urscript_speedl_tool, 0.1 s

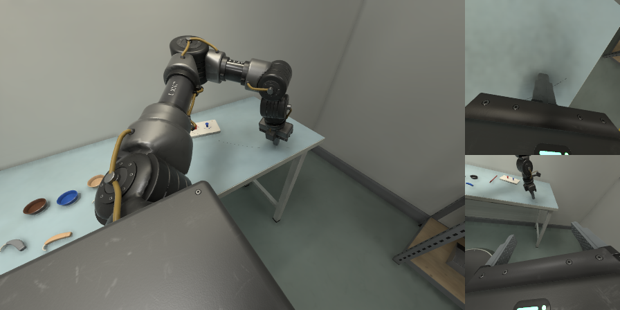R 438 214 77, -33 38 86, 76 -43 49, 110. L 177 430 539, 25 92 32, 79 0 -61, 0. Camera 1245, 0 68 73, 100 0 0

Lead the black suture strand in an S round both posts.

speedl(in_tool([0.000, -0.001, 0.000, 0.00, 0.00, 0.00]), a=5) # right
rq_move(0) # right
speedl(in_tool([-0.104, 0.055, -0.044, -0.06, 0.04, 0.15]), a=5) # left
rq_move(254) # left
